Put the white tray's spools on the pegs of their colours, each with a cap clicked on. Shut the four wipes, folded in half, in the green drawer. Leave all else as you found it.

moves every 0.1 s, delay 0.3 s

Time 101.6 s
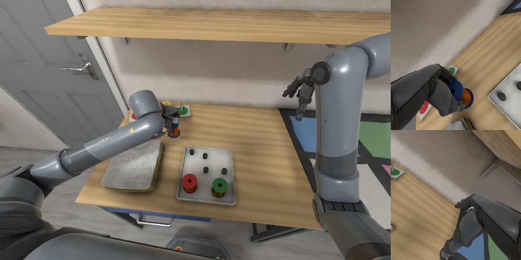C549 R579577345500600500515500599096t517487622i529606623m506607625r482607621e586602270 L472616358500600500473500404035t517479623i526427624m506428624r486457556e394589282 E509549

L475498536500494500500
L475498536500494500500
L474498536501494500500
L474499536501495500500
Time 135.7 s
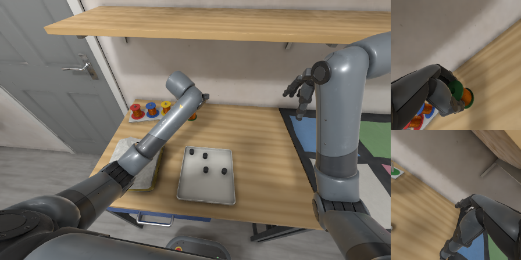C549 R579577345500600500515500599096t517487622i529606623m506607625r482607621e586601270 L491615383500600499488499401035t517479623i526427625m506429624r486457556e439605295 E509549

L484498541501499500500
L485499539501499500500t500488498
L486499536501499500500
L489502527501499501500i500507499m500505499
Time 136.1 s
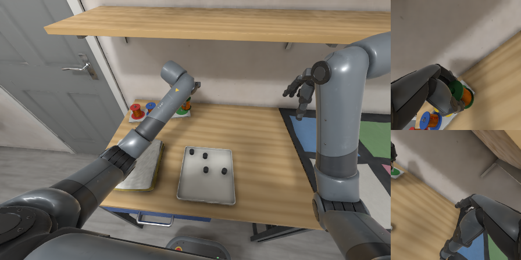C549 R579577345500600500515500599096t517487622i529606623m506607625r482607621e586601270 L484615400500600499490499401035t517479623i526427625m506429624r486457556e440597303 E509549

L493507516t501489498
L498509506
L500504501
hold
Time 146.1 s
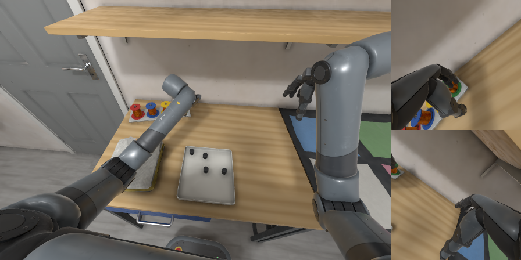C549 R579577345500600500515500599096t517487622i529606623m506607625r482607621e586601270 L487624391500600501486501401055t517488624i527416625m506417624r487460566e439604296 E509549

L517503457499502500500t500493499i500505499m500505499r500500498
L518503457499503500500t500501500i500501500m500500501r500500501
L518503457499503500500t500496500i500503500m500502500r500499500
L518504457499503500500t500503500r500500502
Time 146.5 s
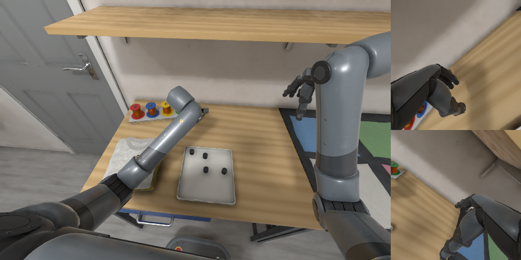C549 R579577345500600500515500599096t517487622i529606623m506607625r482607621e586601270 L495625373500600501482501402047t517483624i527420625m506421624r487460566e438612286 E509549

L518504457499503500500t500499500i500503500m500503500
L517503457499503500500t500499500i500501500m500501500
L516504459500503500500t501492499i500504499m500503499r500500499
L513514470500502500500t500499500i500501500m500501500r500499500
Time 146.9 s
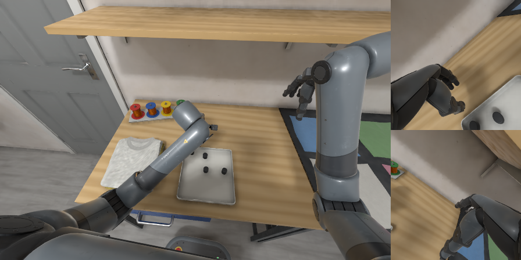C549 R579577345500600500515500599096t517487622i529606623m506607625r482607621e586601270 L501626357500600500479500402041t517480623i526423625m506423624r487460566e438617277 E509549

L509523481t500494499i500504499m500504499r500500499
L504524492t499504501i500500501m500500501r500500501
L501520498
L500512500m500499501
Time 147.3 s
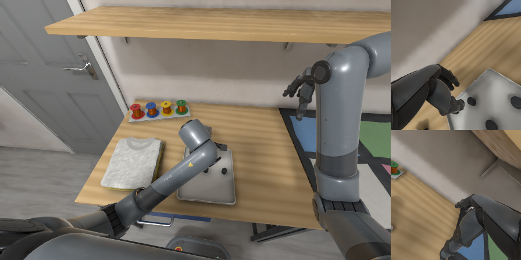C549 R579577345500600500515500599096t517487622i529606623m506607625r482607621e586601271 L509631339500600501475501403035t517477623i526425624m506425624r487459566e437621268 E509549

Lt500502500
hold
hold
L500502500
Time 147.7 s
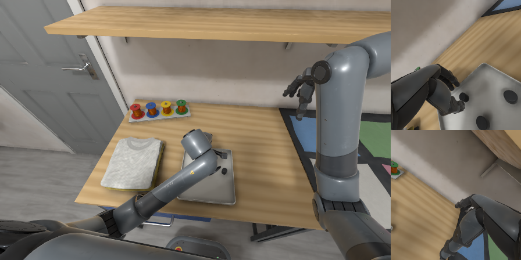C549 R579577345500600500515500599096t517487622i529606623m506607625r482607621e586601270 L509638338500600500475500403038t516480624i526426625m506426625r487460567e436622264 E509549

L500505499
L500508498
L501510498
L501512499
L500512500
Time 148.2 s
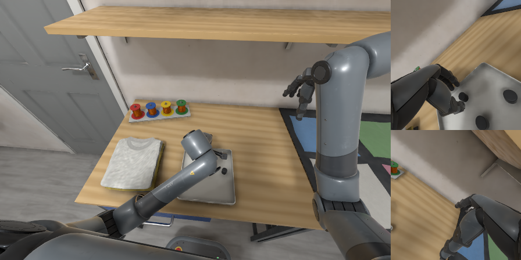C549 R579577345500600500515500599096t517487622i529606623m506607625r482607621e586601270 L509639338500600500475500403038t516480624i526426625m506426625r487460567e436622263 E509549

L500509500
L500506500
hold
hold
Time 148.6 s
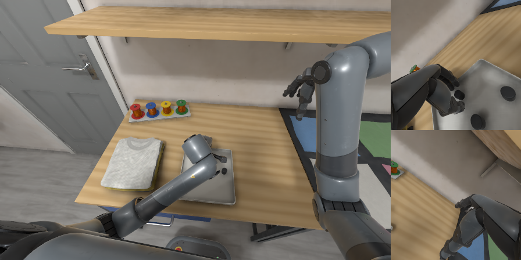C549 R579577345500600500515500599096t517487622i529606623m506607625r482607621e586601270 L509644337500600500475500403038t516480624i526426625m506426625r487460567e435622262 E509549

hold
Lt500494500i499507500m500506500
Lt500488500i499513500m500512500
Lt500488500i499513500m500512500
Lt500493500i499508499m500506500
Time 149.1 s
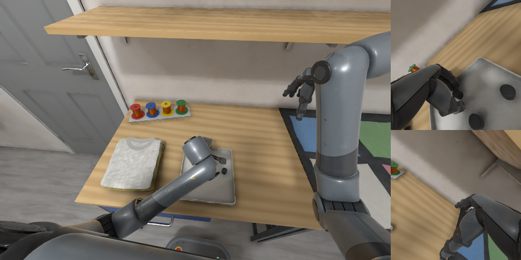C549 R579577345500600500515500599096t517487622i529606623m506607625r482607621e586601270 L509645337500600500475500403038t516480624i526426625m506426625r487460567e435622261 E509549

Lt500496500m500504500
Lt501495498i500505498m500503498r500500499
Lt502486495i499509497m500507497r500500497
Lt503479492i499512496m500510495
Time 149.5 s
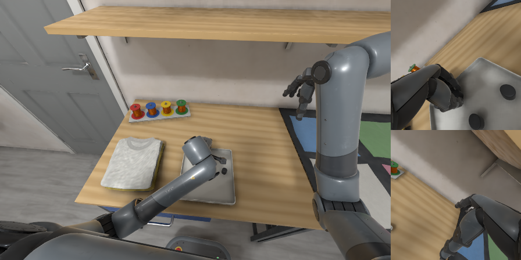C549 R579577345500600500515500599096t517487622i529606623m506607625r482607621e586601270 L509645337500600500475500403016t516470624i525438625m506437625r487460567e435622261 E509549

Lt502481494m500508497r500500497
Lt502481493i499512496m500509496r500500497
Lt502481493r500500497
Lr500500497
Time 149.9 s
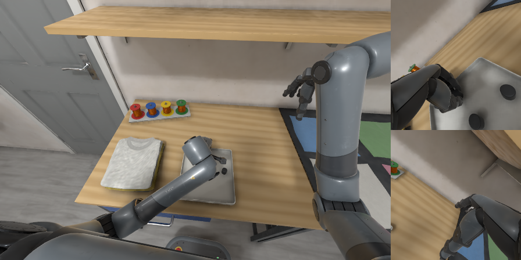C549 R579577345500600500515500599096t517487622i529606623m506607625r482607621e586601270 L509645337500600500475500403013t517468623i525439625m506439624r487460564e435622261 E509549

Lt503482494i499511497r500500497
hold
Lm500508496r500499497
L500495500t502484495i499510497m500507497
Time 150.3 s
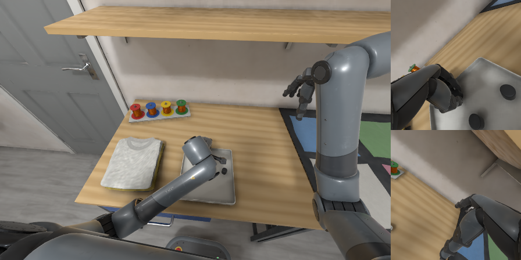C549 R579577345500600500515500599096t517487622i529606623m506607625r482607621e586601270 L509645337500600500475500403013t516468623i525439625m506439624r487460561e435622261 E509549

L500486500t502485495e500498506
L499476503t502486496i499509497r500499499
L496468509m500506498
L493466518t502487496r500499499
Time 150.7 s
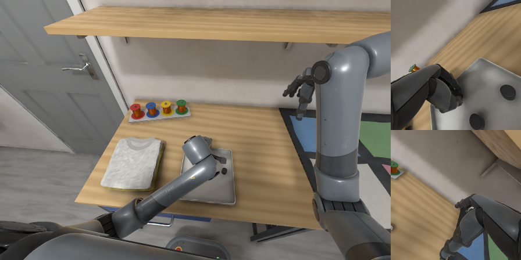C549 R579577345500600500515500599096t517487622i529606623m506607625r482607621e586601270 L509644337500600500475500403013t516468623i525439625m506439624r487459558e435622261 E509549

L490471528i499508497
L489477535
L487480538
L486484538t502486496
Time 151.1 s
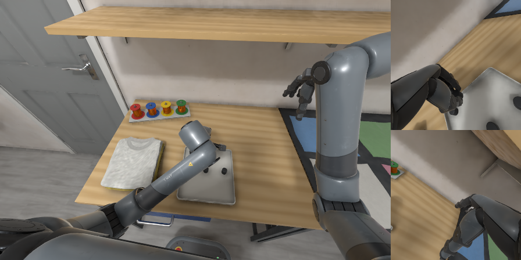C549 R579577345500600500515500599096t517487622i529606623m506607625r482607621e586601270 L508632342501600500475500403013t516469623i525439625m506439624r486458557e437621268 E509549

L484490539500498501500t502485495i499509497
L483495540500497501500
L483497541501496500500
L483497540501496500500m500507497
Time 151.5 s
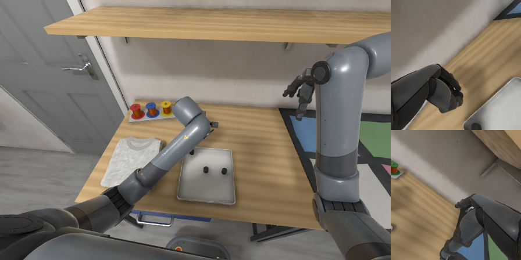C549 R579577345500600500515500599096t517487622i529606623m506607625r482607621e586601270 L502623359500600499475500403013t516469623i525439625m506439624r486457556e439616278 E509549

L483497540501497500500e497485521
L483497541501497500500
L483498541501497500500t502484495i499510497
L483498541501497500500
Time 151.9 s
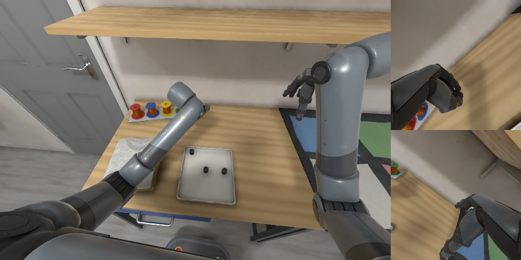C549 R579577345500600500515500599096t517487622i529606623m506607625r482607621e586601270 L495622377500600499480499402013t516469623i525439625m506439624r486457556e440611288 E509549

L483498540500496500500
L483498540500496500500
L483497541501497500500
L484498539501497500500
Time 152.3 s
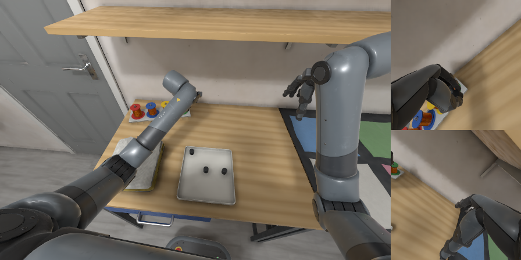C549 R579577345500600500515500599096t517487622i529606623m506607625r482607621e586601270 L487621395500600499485499401013t516469623i525439625m506439624r486457556e440603297 E509549

L485498535501497500500
L489503526
L494510513t502485496i499509497
L498512504
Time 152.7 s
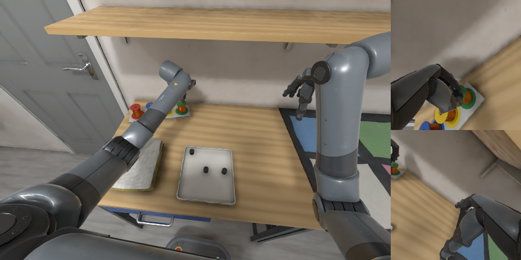C549 R579577345500600500515500599096t517487622i529606623m506607625r482607621e586601270 L480620411500600498490498401013t516469623i525439625m506439624r486457556e443593306 E509549

hold
L500502500501499500500m500506497
L500500500t502486496
Lt502487496i499508497
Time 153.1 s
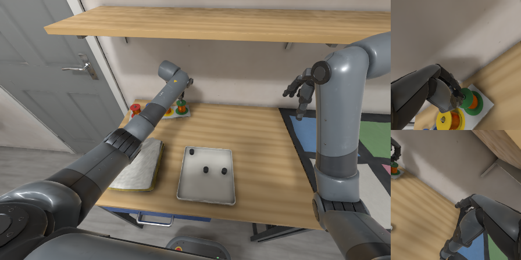C549 R579577345500600500515500599096t517487622i529606623m506607625r482607621e586601270 L478623417500600499491499400013t516469623i525439625m506439624r486457556e445588310 E509549

L500500500m500505498
L500502500
L500503501
L501503501t503485495i499509497m500506497
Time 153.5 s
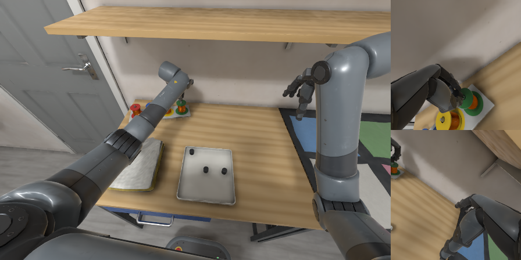C549 R579577345500600500515500599096t517487622i529606623m506607625r482607621e586601270 L478623417500600500492500400013t516469623i525440625m506439624r486457556e445588309 E509549

L501502501
hold
L500501500t502484495i499510497m500507498
L500502500t502483494m500507497
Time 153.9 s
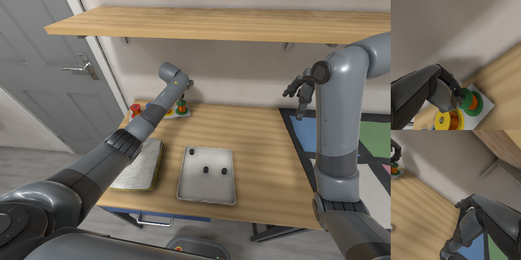C549 R579577345500600500515500599096t517487622i529606623m506607625r482607621e586601270 L478624417500600500492500400013t516469623i525439625m506439624r486457556e446588309 E509549

Lt502482494
L500502499t502483495
L500502499
L500502500
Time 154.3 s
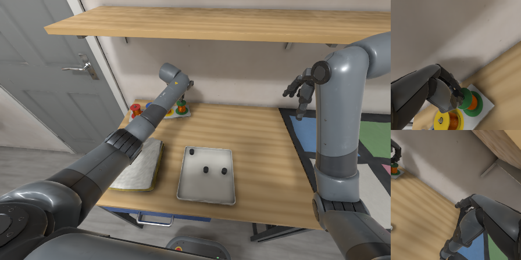C549 R579577345500600500515500599096t517487622i529606623m506607625r482607621e586601270 L478625418500600500492500400013t516469623i525439625m506439624r486457556e446588309 E509549

Lt502485495
L500502500t502485496i499509497m500506498
L499503500t502486496
L499503500
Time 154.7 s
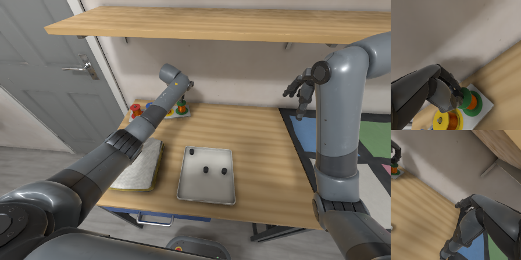C549 R579577345500600500515500599096t517487622i529606623m506607625r482607621e586601270 L478626418500600500492500400013t516469623i525440625m506439624r486457556e446588309 E509549

hold
L500501500t502487496i499508497m500505498
L500502500
L500503500
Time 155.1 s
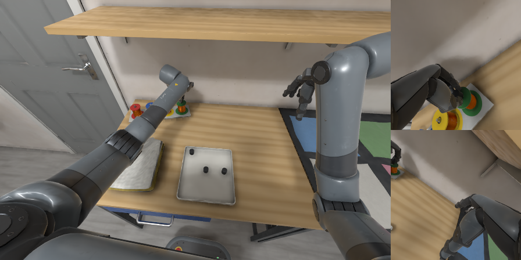C549 R579577345500600500515500599096t517487622i529606623m506607625r482607621e586601270 L478627417500600500492500400013t516469623i525440625m506439624r486457556e446588309 E509549

hold
L500502500t502485496
Lt502485495i499509497m500506497
L500500500t502484495
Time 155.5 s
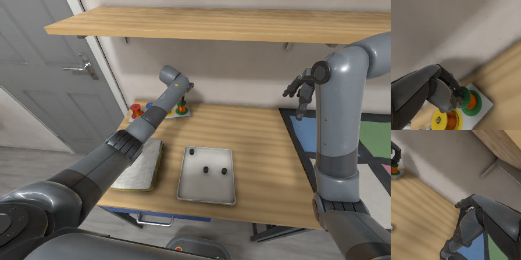C549 R579577345500600500515500599096t517487622i529606623m506607625r482607621e586601270 L478628417500600500492500400013t516469623i525440625m506439624r486457556e446589309 E509549

hold
hold
hold
hold
hold
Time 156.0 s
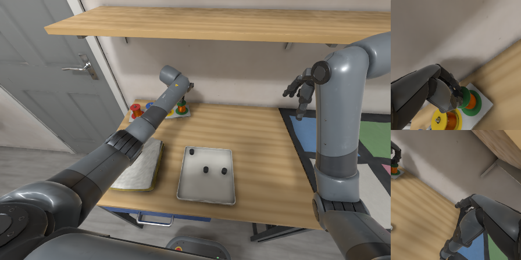C549 R579577345500600500515500599096t517487622i529606623m506607625r482607621e586601270 L478628417500600500492500400013t516469623i525440625m506439624r486457556e446589309 E509549

Lt503483495i499510497
Lt504474490i499514495m500511495
Lt504472488i499516494m500512494
Lt504471488m500513494
Li499517493
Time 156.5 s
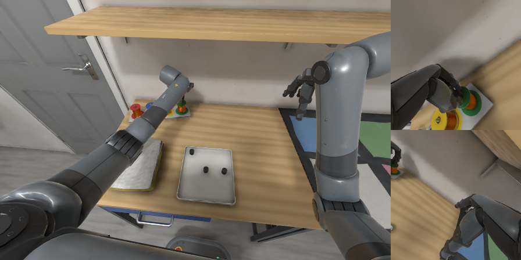C549 R579577345500600500515500599096t517487622i529606623m506607625r482607621e586601270 L478628417500600500492500400013t516469623i525440625m506439624r486457556e446589309 E509549

hold
hold
L499501501
L499502501
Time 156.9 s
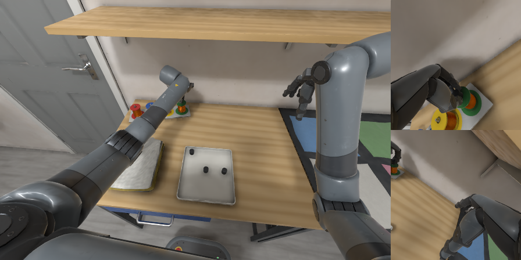C549 R579577345500600500515500599096t517487622i529606623m506607625r482607621e586601270 L478628417500600500492500400012t516468623i525440625m506439624r486457556e446589309 E509549

L500503501
L500504501
hold
L499505501
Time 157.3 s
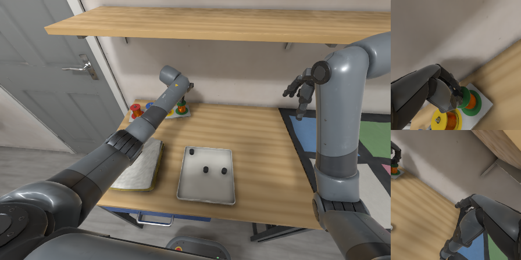C549 R579577345500600500515500599096t517487622i529606623m506607625r482607621e586601271 L478628417500600500492500400012t516468623i525440625m506440624r486457556e446589309 E509549

hold
L500504501
L499503501
hold
L499504500
L499505500
hold
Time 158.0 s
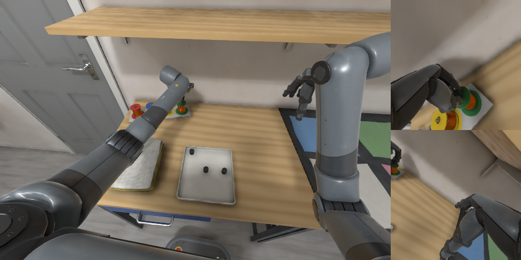C549 R579577345500600500515500599096t517487622i529606623m506607625r482607621e586601271 L478628418500600500492500400012t516468623i525440624m506440624r486457556e446589309 E509549

hold
L500504500
L499504499
hold
L498503500
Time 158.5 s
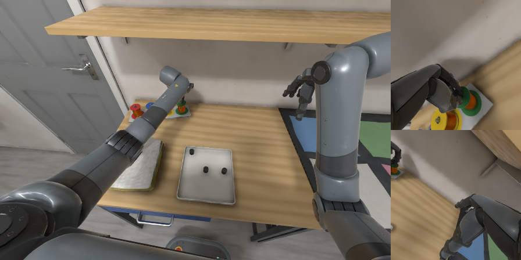C549 R579577345500600500515500599096t517487622i529606623m506607625r482607621e586601271 L478628418500600500492500400012t516468623i525440624m506440624r486457556e446589309 E509549

hold
L498502500
L498501501
L498502502
L498503501
